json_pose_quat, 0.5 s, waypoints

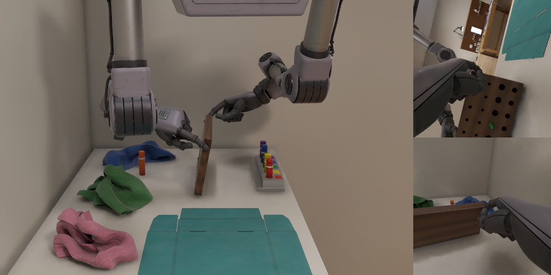R 484 -80 125, -30 47 -83, 69 71 15, 0, tips 32 78 94, 26 110 121, 5 40 64, -11 38 59, -27 36 54. L 274 65 127, 29 -58 -76, 65 70 -29, 0, tips 33 -78 94, 27 -111 121, 5 -40 64, -11 -38 59, -27 -36 55. Base. Camera -1151 261 533, 95 -17 -25, -17 -99 0
{"right": {"position": [0.484, -0.080, 0.125], "rotation": [0.232, -0.342, -0.894, -0.173], "gripper": 0.000, "thumb": [0.032, 0.078, 0.094], "index": [0.026, 0.110, 0.121], "middle": [0.005, 0.040, 0.064], "ring": [-0.011, 0.038, 0.059], "little": [-0.027, 0.036, 0.054]}, "left": {"position": [0.274, 0.065, 0.127], "rotation": [0.246, 0.299, 0.889, -0.243], "gripper": 0.000, "thumb": [0.033, -0.078, 0.094], "index": [0.027, -0.111, 0.121], "middle": [0.005, -0.040, 0.064], "ring": [-0.011, -0.038, 0.059], "little": [-0.027, -0.036, 0.055]}, "base": [0.000, 0.000, 0.000]}

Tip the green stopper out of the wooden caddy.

{"right": {"position": [0.479, -0.078, 0.124], "rotation": [0.234, -0.328, -0.899, -0.172], "index": [0.026, 0.098, 0.125], "ring": [-0.011, 0.037, 0.059], "little": [-0.027, 0.037, 0.054]}, "left": {"position": [0.279, 0.064, 0.128], "rotation": [0.249, 0.286, 0.893, -0.242], "index": [0.025, -0.094, 0.125], "ring": [-0.011, -0.038, 0.060], "little": [-0.027, -0.036, 0.054]}, "base": [0.001, 0.007, 0.000]}
